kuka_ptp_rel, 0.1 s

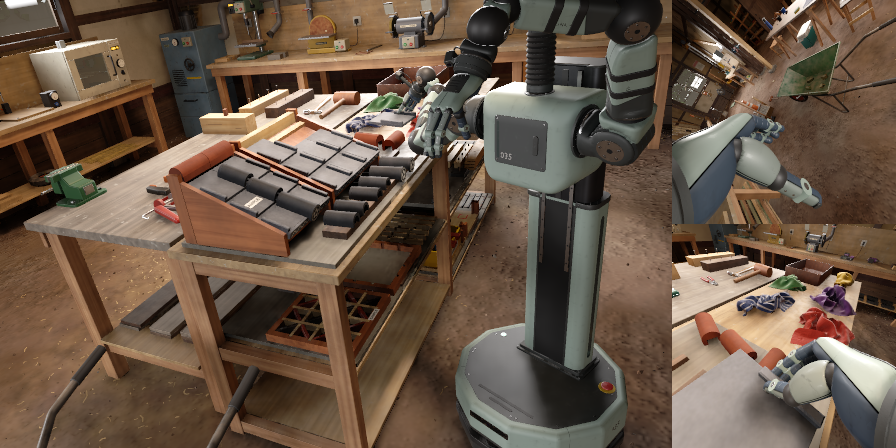R joints -18 55 -24 87 57 100 -106, -173 -731 979, 44 -46 -77, -83 -53 -15, 6, tips 15 26 105, 18 45 105, 3 45 104, -10 42 100. L joints 158 15 53 81 67 -33 -26, 518 117 1210, 0 0 -100, -100 0 0, 81, tips 13 10 103, 18 -89 104, 3 -89 105, -11 -90 102. Torso joints 670. Base. Camera 1188 714 1516, -50 -74 -44, -78 61 -14

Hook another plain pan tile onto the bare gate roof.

R: PTP_REL {A1 1.81, A2 0.09, A3 -5.08, A4 0.26, A5 -0.27, A6 -0.44, A7 3.52}
R: GRIP(0.0)
